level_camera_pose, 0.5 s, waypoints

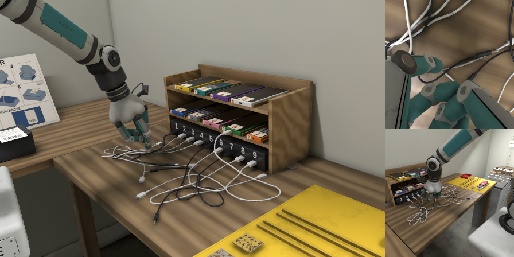R -170 392 984, 27 96 11, 9 9 -99, 28, tips 0 -27 146, -21 7 90, 14 19 147, 14 2 115, 10 -8 116. Base. Camera 459, -2 34 94, 100 7 0
R457598496527596511509509401028t500500500i500500500m500500500r500500500l500500500 B500500500

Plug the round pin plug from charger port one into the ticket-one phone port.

R460596496526596512508510401025t500505498i507498516m496494493r493491496l500510496
